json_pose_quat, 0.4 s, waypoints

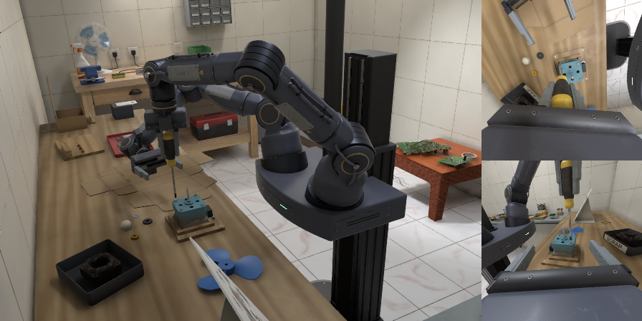R 469 -198 131, -26 96 -7, 97 26 0, 110. L 466 -77 235, 0 0 -100, -95 31 0, 29. Base. Camera 698 995 640, -36 -85 -38, -91 40 -5
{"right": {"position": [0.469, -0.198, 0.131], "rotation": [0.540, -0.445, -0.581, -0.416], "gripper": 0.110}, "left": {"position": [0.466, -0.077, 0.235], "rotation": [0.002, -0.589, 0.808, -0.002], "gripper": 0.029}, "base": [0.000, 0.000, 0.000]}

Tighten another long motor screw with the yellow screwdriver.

{"left": {"position": [0.465, -0.079, 0.235], "rotation": [0.002, -0.898, 0.440, 0.001], "gripper": 0.000}}
